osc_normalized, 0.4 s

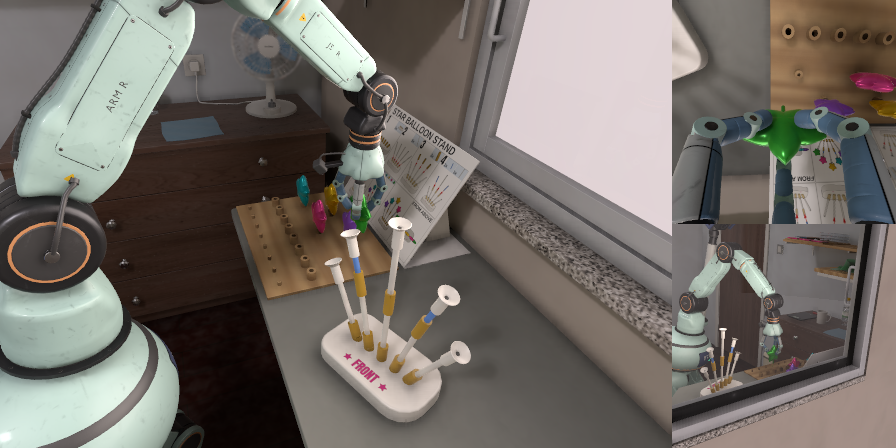R 480 -119 189, 3 6 -100, 85 53 6, 31, tips 0 -22 145, 18 10 144, -23 13 147. Base. Camera -148 -546 652, 66 51 -56, 62 -78 3

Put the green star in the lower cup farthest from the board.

[-0.067, -0.519, 0.250, 0.139, -0.028, 0.114, 0.78, 0.000, 0.000, 0.000, 0.004, 0.010, 0.001, 0.004, -0.001, -0.006, 0.000, 0.000, 0.000]
